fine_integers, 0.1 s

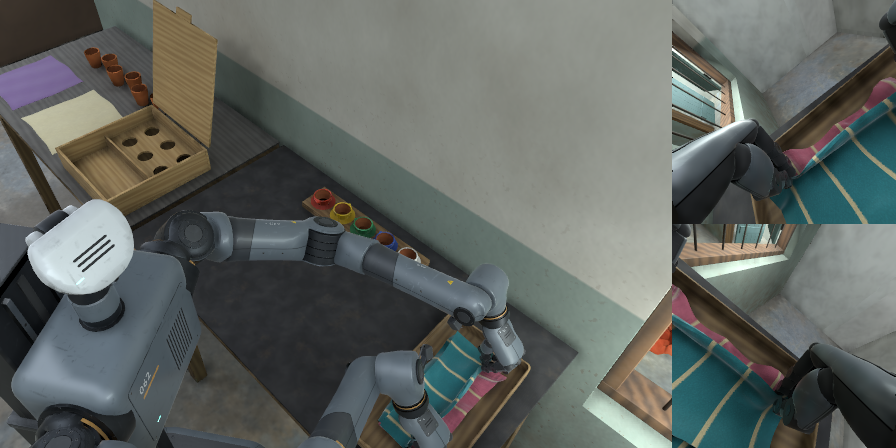R 585 47 847, -16 10 -98, 81 -55 -19, 0, tips 16 34 122, 23 46 123, 6 46 124, -13 47 121. L 715 232 855, -15 10 -98, -81 56 19, 0, tips 12 -39 123, 23 -45 123, 6 -50 126, -13 -47 121. Base. Camera 491 -416 1945, -12 67 -73, 98 18 0
58536,4710,84701,-26248,-13913,1471,0,1640,3403,12168,2340,4623,12349,560,4585,12362,-1260,4747,12093,71514,23207,85457,14125,-26970,-2513,0,1223,-3876,12319,2332,-4522,12308,560,-4957,12554,-1257,-4709,12109,0,0,0

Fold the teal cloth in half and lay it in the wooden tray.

58918,4532,84092,-26177,-13889,1528,0,2170,6866,10383,2129,2384,11096,560,3595,11783,-1278,4740,12095,71860,22916,84812,14102,-26923,-2607,0,2338,-7932,9995,2154,-2384,11100,560,-3516,11741,-1308,-4777,12109,-24,0,0
